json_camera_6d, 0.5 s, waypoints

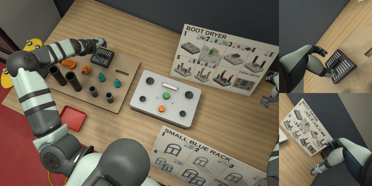R 445 -6 807, -1 35 94, 24 -91 34, 81, tips 13 -10 103, 18 89 104, 3 90 105, -11 90 102. L -192 -207 1163, -1 34 94, -39 87 -32, 61, tips 12 -3 105, 20 -76 105, 5 -76 105, -8 -34 55. Base. Camera 1124, 1 -35 -94
{"right": {"position": [0.445, -0.006, 0.807], "rotation": [-0.972, -0.223, 0.076, 0.235, -0.911, 0.340], "gripper": 0.081, "thumb": [0.013, -0.010, 0.103], "index": [0.018, 0.089, 0.104], "middle": [0.003, 0.090, 0.105], "ring": [-0.011, 0.090, 0.102]}, "left": {"position": [-0.192, -0.207, 1.163], "rotation": [0.922, 0.366, -0.128, -0.388, 0.865, -0.317], "gripper": 0.061, "thumb": [0.012, -0.003, 0.105], "index": [0.020, -0.076, 0.105], "middle": [0.005, -0.076, 0.105], "ring": [-0.008, -0.034, 0.055]}, "base": [0.000, 0.000, 0.000]}

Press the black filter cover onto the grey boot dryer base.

{"right": {"position": [0.445, -0.005, 0.807], "rotation": [-0.972, -0.224, 0.077, 0.236, -0.912, 0.335], "gripper": 0.081, "thumb": [0.013, -0.010, 0.103], "index": [0.018, 0.089, 0.104], "middle": [0.003, 0.090, 0.105], "ring": [-0.011, 0.090, 0.102]}, "left": {"position": [-0.192, -0.199, 1.190], "rotation": [0.922, 0.366, -0.128, -0.388, 0.865, -0.318], "gripper": 0.036, "thumb": [0.012, -0.016, 0.105], "index": [0.020, -0.061, 0.105], "middle": [0.005, -0.062, 0.105], "ring": [-0.008, -0.034, 0.055]}, "base": [0.000, 0.000, 0.000]}
